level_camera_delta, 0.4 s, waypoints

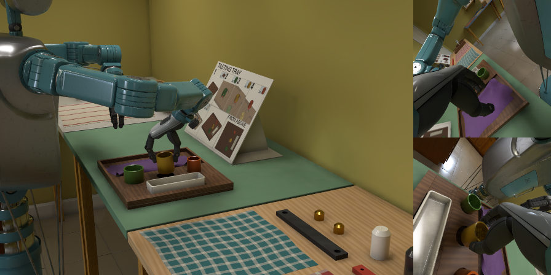R -132 524 1495, 3 99 16, -99 1 13, 42, tips 15 17 124, 21 75 125, 4 73 126. L -293 448 1627, 2 100 -1, -35 2 94, 43, tips 15 -18 124, 21 -76 125, 4 -76 125. Base. Camera 1400, -1 30 96, 100 2 0

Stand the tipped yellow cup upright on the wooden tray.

R500502494526500497485t501519496i499488498m500493498 L500500500500500500501t500500500i500500500m500500499 B500500500
